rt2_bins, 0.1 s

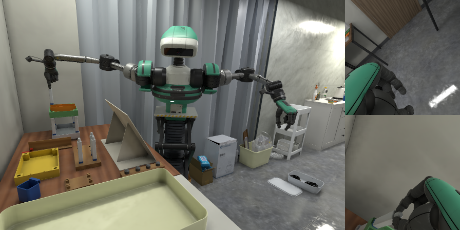R -20 -844 318, 0 0 -100, -85 -52 0, 1, tips 16 35 124, 18 56 125, 6 45 63, -10 43 56, -22 42 51. L 341 534 206, 0 -1 -100, -91 -40 0, 11, tips 15 -28 124, 16 -65 125, 6 -43 74, -10 -41 66, -21 -39 60. Base. Camera 1246 -52 479, -97 2 -25, 1 100 4

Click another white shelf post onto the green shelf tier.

0 128 128 128 128 128 128 255 128 128 128 128 128 128 128 128 128 128 128 128 128 128 128 128 128 128 128 128 128 224 128 128 128 128 128 128 128 128 128 128 128 128 128 128 128 128 128 128
